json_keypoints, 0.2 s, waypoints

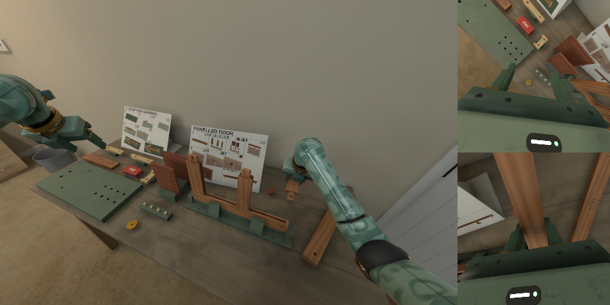R 569 -268 183, 33 -14 -93, -38 -92 0, 42. L 523 440 379, 49 10 -86, 20 -98 0, 72. Base. Head 0 36. Camera 128 0 643, 81 0 -59, 0 -100 0
{"right": {"points": [529.1, -251.9, 295.0, 581.0, -240.0, 183.2, 557.4, -296.9, 183.1]}, "left": {"points": [463.8, 428.0, 482.2, 532.4, 395.3, 378.6, 513.7, 485.0, 378.5]}, "base": [0.0, 0.0, 0.000], "head": [0.000, 0.629]}

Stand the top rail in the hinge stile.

{"right": {"points": [478.5, -226.4, 283.1, 546.0, -227.7, 180.8, 526.8, -273.8, 180.9]}, "left": {"points": [463.6, 427.9, 482.4, 532.3, 395.3, 378.9, 513.6, 485.0, 378.8]}, "base": [0.0, -0.1, 0.000]}
